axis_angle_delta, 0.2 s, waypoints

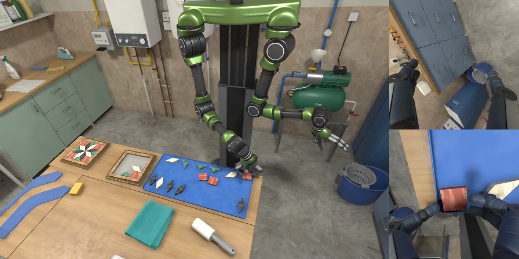R 399 161 875, 0 0 -100, 7 -100 0, 48, tips 0 -33 129, 12 32 131, -12 32 131. L 156 585 951, 17 68 -71, -48 -58 -66, 126, tips 0 75 145, 12 -74 147, -12 -74 147. Base. Camera 1182 211 1874, -70 -30 -65, -32 94 -9

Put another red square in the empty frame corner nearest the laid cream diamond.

right position: -0.1 -0.1 0.0; thumb: 0.0 0.0 0.0; index: 0.0 0.0 0.0; middle: 0.0 0.0 0.0
left position: 0.0 0.0 0.0; rotation: 0.98 -0.21 -0.02 0.1
base: 0.0 0.0 0.0
